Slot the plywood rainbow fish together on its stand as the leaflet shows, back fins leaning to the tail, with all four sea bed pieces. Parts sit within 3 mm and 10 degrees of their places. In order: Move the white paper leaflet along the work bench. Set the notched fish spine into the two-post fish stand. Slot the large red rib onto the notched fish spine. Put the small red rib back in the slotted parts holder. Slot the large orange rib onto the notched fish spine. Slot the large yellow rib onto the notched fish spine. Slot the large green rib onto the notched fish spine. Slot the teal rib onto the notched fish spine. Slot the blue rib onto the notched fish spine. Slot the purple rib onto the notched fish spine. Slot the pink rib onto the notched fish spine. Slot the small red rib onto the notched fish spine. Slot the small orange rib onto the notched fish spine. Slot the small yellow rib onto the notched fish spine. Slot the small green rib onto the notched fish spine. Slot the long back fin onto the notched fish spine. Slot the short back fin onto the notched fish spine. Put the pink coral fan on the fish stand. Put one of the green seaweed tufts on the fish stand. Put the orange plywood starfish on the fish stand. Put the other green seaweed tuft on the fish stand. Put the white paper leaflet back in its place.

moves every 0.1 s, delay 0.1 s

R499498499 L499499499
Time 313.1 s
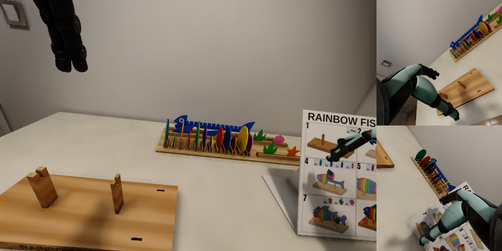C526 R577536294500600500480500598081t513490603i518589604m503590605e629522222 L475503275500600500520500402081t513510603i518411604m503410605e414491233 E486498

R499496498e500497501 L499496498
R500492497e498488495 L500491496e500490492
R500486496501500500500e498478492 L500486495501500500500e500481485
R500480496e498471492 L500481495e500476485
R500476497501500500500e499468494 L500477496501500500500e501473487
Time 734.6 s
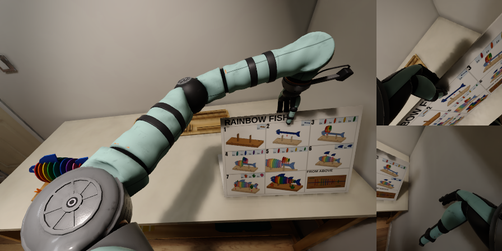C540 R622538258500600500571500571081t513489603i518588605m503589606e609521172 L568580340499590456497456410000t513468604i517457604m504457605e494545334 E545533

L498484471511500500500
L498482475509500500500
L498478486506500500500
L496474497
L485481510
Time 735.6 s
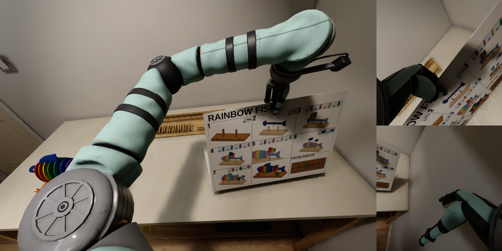C540 R622538258500600500571500571081t513489603i518588605m503589606e609521172 L552567340500597474498474403000t513468604i517456604m504458605e480532338 E545533

L471497520500499501500
L480497513
L490497506
L497498501
hold
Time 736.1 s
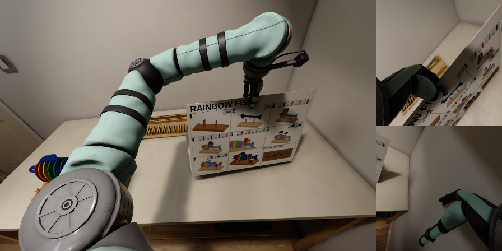C540 R622537258500600500571500571081t513489603i518588605m503589606e609521172 L541567348500597474499474403000t513468604i517456604m504458605e467532341 E545533

hold
hold
hold
L499506499
L499514499
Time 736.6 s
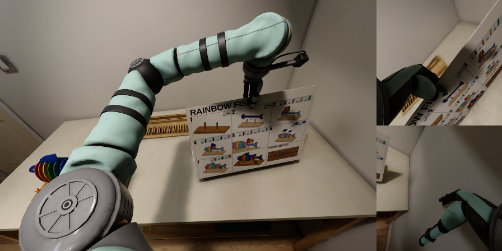C540 R622538258500600500571500571081t513489603i518588605m503589606e609521172 L541567348500597474499474403000t513468604i517456604m504458605e467532341 E545533

L499515500
L499512501499500499500
L499509508496500499500
L499508517493500500500e503517502
L499508524490500500500t499486494m500506497
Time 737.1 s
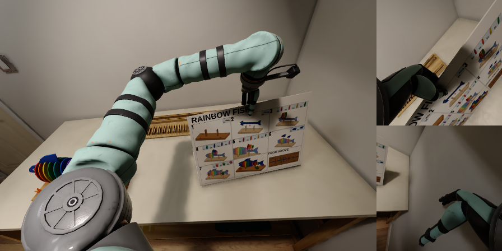C540 R622538258500600500571500571081t513489603i518588605m503589606e609521172 L541575351500595470499470405000t513468604i517456604m504458605e467537342 E545533

L499510528488500500500
L499510526489500500500
L499509520491500500500
L499506513494500500500
L499503506497500499500
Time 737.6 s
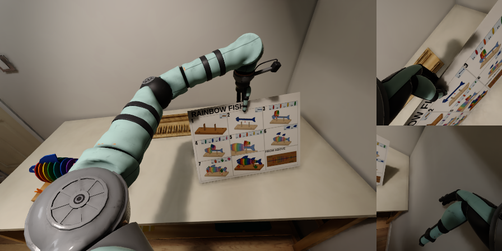C540 R622538258500600500571500571081t513489603i518588605m503589606e609521172 L541581363499587451500451413000t513467604i517456604m503458605e470545342 E545533

L499500502
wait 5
L500498498
hold
hold
hold
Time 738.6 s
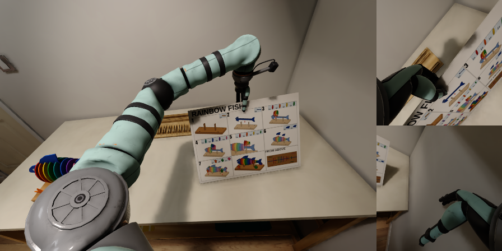C540 R622538258500600500571500571081t513489603i518588605m503589606e609521172 L542582365500587450499450413000t513468604i517456604m503457605e471546342 E545533

Lt500493497i500504498m500503498
Lt500501500i500501500m500501500
Li500499500m500499500
Lt500501500i500498500m500498500
Lt500501500i500497500m500497500
Lt500503500i500497500m500497500
Lt500507500i500492500m500490499
Lt500505500
Lm500493500
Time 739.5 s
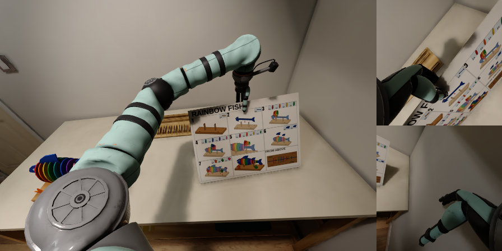C540 R622538258500600500571500571081t513489603i518588605m503589606e609521172 L542582365500587450499450413007t513472604i517452605m503452605e471546342 E545533

Li500497501
Lt500501501
L499498499
L499497499t500501500
L499496500
L499494502
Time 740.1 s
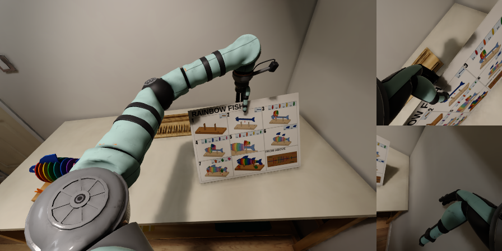C540 R622538258500600500571500571081t513489603i518588605m503589606e609521172 L542582365500587450499450413018t513476605i517445606m503445605e471546342 E545533

L499490505
L499481509
L499470515
L499466515
L499469510
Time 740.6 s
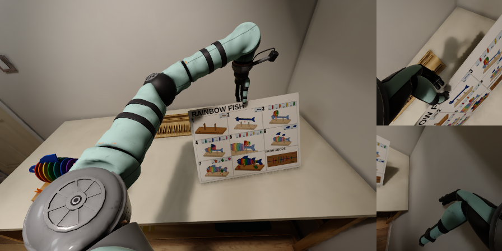C540 R622538258500600500571500571081t513489603i518588605m503589606e609521172 L542573370500587450499450413018t513476604i517445606m503445605e474541341 E545533

L499468503
L498462498
L498462496
L499469496
L499481497
